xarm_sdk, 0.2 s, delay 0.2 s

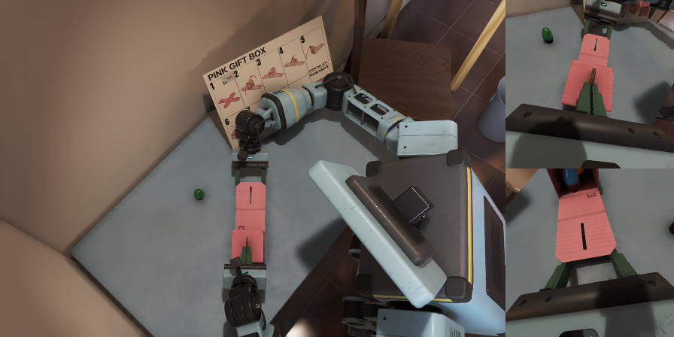R 554 -143 19, -12 69 -71, 99 17 0, 67. L 519 83 90, 14 -81 -57, -99 -17 -1, 2. Base. Camera 401 377 1321, 11 -41 -91, -98 -19 -4
right.set_servo_cartesian([553.6, -142.5, 19.3, -180.0, -44.4, 99.8])
right.set_gripper_position(518)
left.set_servo_cartesian([519.1, 82.5, 90.4, -179.0, -55.3, -81.2])
left.set_gripper_position(15)
base.move(0.0, 0.0, 0.0)

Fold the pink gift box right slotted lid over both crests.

right.set_servo_cartesian([553.6, -140.9, 32.6, -179.9, -44.4, 99.8])
right.set_gripper_position(378)
left.set_servo_cartesian([519.1, 82.5, 90.0, -179.3, -55.3, -81.0])
left.set_gripper_position(3)
base.move(-0.2, 0.0, 0.0)
